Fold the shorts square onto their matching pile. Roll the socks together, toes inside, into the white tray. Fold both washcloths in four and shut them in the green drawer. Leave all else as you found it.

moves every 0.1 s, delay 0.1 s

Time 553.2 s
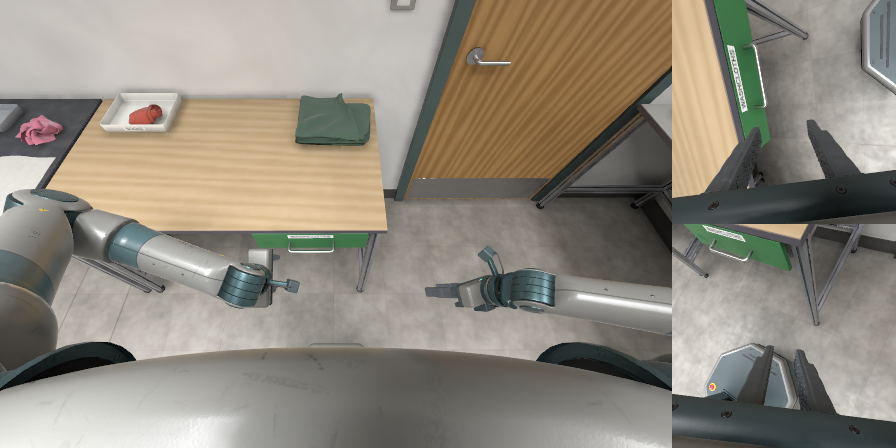C560 R570686306459587526589532533031e661581255 L457680316501590543500543410069e379596307 E500560

L486484484499500500500
L490489488499500500500
L494493492
hold
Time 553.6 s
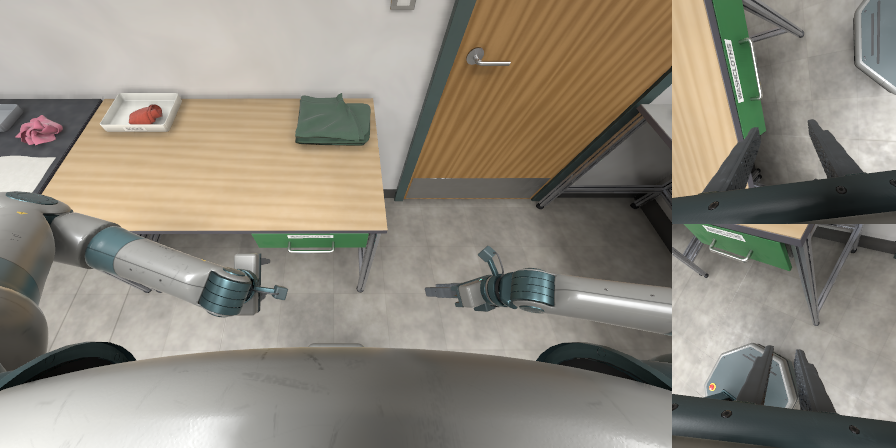C560 R570686306459587526589532533031e661581256 L454676313500591542500542409069e375594305 E500560

hold
hold
hold
hold
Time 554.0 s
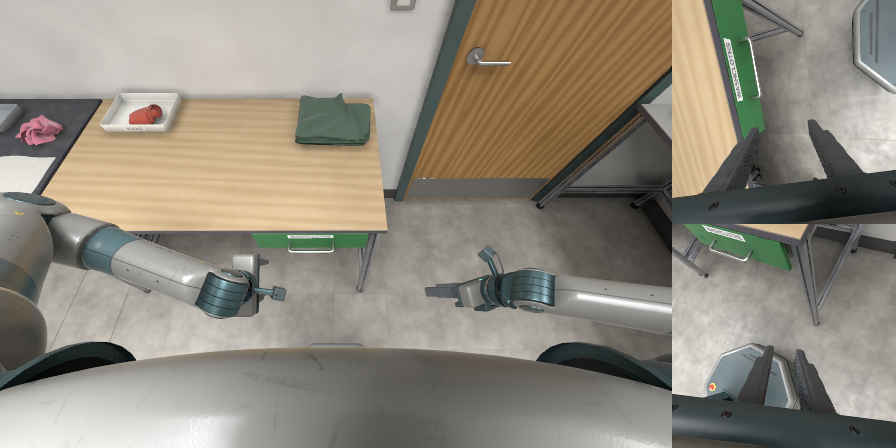C560 R570686306459587526589532533031e661581256 L454676313500591542500542409069e374594305 E500560

hold
hold
hold
hold
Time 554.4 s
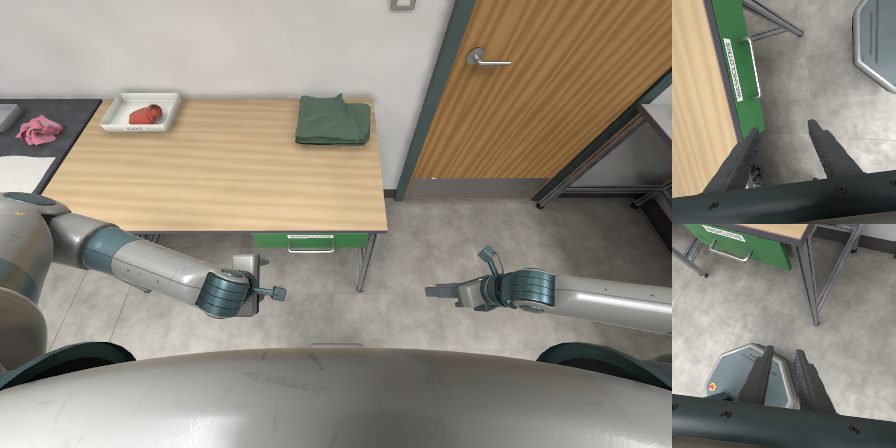C560 R570686306459587526589532533031e661581256 L454676313500591542500542409069e374594305 E500560

done
